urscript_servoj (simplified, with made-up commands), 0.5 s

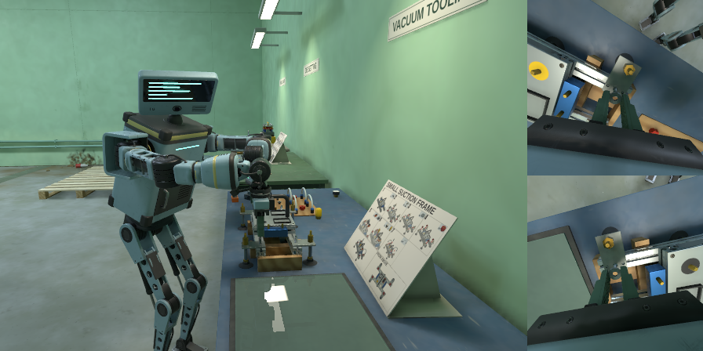R joints 105 28 -81 51 82 -93 -7, 647 -291 120, -1 0 -100, -50 87 0, 20. L joints 110 15 -91 92 -90 88 -59, 474 14 121, 0 -2 -100, -70 72 -2, 20. Torso joints 459. Base. Camera 1100 -1243 529, -41 89 -20, 91 42 -1
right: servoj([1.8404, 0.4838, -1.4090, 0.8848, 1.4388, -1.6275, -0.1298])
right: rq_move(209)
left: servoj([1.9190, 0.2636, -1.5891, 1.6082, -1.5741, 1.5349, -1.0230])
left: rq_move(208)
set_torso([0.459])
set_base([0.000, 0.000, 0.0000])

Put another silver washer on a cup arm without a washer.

right: servoj([1.8263, 0.4873, -1.4087, 0.8908, 1.4337, -1.6155, -0.1276])
right: rq_move(254)
left: servoj([1.9056, 0.2545, -1.6009, 1.5947, -1.5815, 1.5328, -1.0270])
left: rq_move(255)
set_base([0.000, 0.000, 0.0001])
